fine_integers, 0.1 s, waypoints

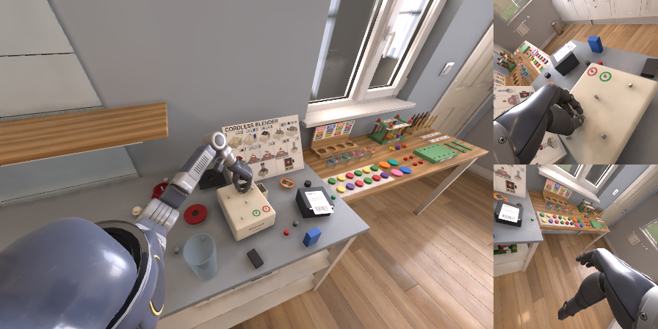R 397 -380 341, 0 0 -100, 100 0 0, 96, tips 15 -12 123, 21 106 124, 4 106 125, -13 107 122, -28 104 102. L 536 295 111, -11 4 -99, -48 87 9, 0, tips 17 -39 124, 24 -55 125, 5 -36 107, -10 -42 59, -21 -41 53. Base. Head 28 39. Camera 102 35 658, 68 37 -63, 48 -88 0
39669,-37988,34091,-22201,-22209,-48,9600,1493,-1202,12307,2112,10563,12425,394,10632,12533,-1255,10667,12163,-2815,10435,10223,53569,29494,11063,7596,-29507,-1010,0,1720,-3905,12369,2355,-5484,12494,474,-3625,10727,-998,-4203,5855,-2126,-4078,5316,0,0,0,4957,6888

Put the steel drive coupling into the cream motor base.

39847,-37751,34096,-22204,-22210,6,9600,1492,-1200,12307,2112,10562,12425,393,10631,12533,-1256,10666,12164,-2815,10434,10224,52922,29905,8503,7581,-29130,-705,0,1521,-4024,12330,2297,-5365,12430,573,-5757,12453,-1008,-4216,5852,-2077,-4092,5340,-2,-15,-9,4940,6888
